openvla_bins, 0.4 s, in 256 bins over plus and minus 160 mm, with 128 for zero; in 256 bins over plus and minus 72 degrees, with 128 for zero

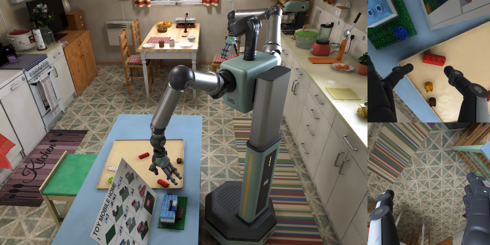R 365 -529 2049, 3 83 56, -76 38 -53, 126, tips 0 -75 145, 23 74 147, 0 74 147, -23 74 147. L -114 280 1403, 4 83 56, -86 -26 45, 56, tips 0 38 145, 23 -101 131, 0 -36 147, -23 -99 132. Base. Camera 1112, -3 -83 -56

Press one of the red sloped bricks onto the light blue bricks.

128 128 128 128 128 128 255 128 128 128 128 128 128 128 128 128 128 128 128 123 133 147 129 134 133 114 128 128 128 128 128 128 128 128 128 128 128 128 128 128 128
